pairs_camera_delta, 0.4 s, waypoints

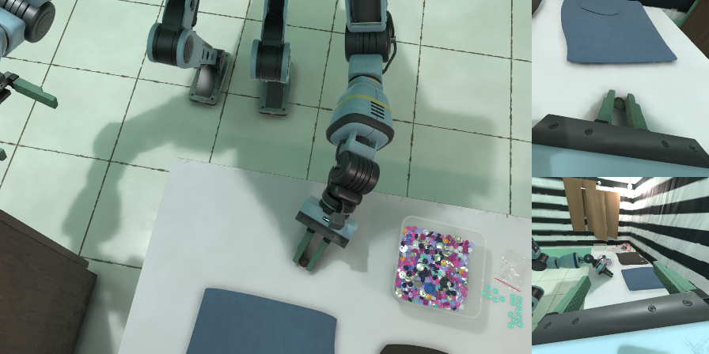R -371 -80 754, 91 41 -9, -39 72 -58, 110. L 79 169 992, -44 85 29, -84 -50 20, 20. Camera 1376, -1 -36 -93

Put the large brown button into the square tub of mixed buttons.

R: position x=+0 y=+0 z=+0 | L: position x=+8 y=-24 z=-66 rotation rx=+0.7 ry=+0.2 rz=-0.3 grip=-20
